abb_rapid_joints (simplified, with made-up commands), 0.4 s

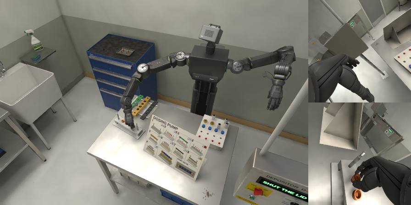R joints 70 62 -87 59 120 -45 -49, 581 -447 974, -3 3 -100, 87 50 -1, 15, tips 13 26 104, 21 54 105, 5 53 105, -9 36 47, -18 35 43. L joints 37 117 -17 118 108 -64 20, 391 412 1303, 0 0 -100, -100 0 0, 81, tips 13 10 103, 18 -89 104, 3 -90 105, -11 -90 102, -24 -88 86. Torso joints 837. Base. Camera 1384 92 2197, -64 -27 -72, -34 94 -5
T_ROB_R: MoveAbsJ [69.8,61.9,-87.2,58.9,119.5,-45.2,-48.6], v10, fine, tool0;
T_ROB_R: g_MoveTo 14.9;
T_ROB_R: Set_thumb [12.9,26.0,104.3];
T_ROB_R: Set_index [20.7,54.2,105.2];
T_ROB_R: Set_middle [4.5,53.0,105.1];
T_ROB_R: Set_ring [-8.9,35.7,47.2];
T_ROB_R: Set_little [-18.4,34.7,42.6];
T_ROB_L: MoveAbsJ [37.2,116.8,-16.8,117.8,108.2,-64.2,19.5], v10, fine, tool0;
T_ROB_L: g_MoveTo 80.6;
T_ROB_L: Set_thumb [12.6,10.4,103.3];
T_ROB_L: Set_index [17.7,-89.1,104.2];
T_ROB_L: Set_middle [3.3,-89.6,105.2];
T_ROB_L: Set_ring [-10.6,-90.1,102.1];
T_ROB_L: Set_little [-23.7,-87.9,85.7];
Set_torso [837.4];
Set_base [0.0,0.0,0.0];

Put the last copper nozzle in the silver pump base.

T_ROB_R: MoveAbsJ [67.9,60.8,-86.5,57.3,120.3,-44.2,-50.3], v40, fine, tool0;
T_ROB_R: g_MoveTo 13.6;
T_ROB_R: Set_thumb [13.0,25.0,104.3];
T_ROB_R: Set_index [20.7,55.2,105.1];
T_ROB_R: Set_middle [4.5,54.0,105.0];
T_ROB_R: Set_ring [-9.1,35.8,47.0];
T_ROB_R: Set_little [-18.1,34.7,42.5];
T_ROB_L: MoveAbsJ [37.3,116.8,-16.9,117.8,108.2,-64.2,19.5], v10, fine, tool0;
Set_base [-0.1,-0.1,0.0];
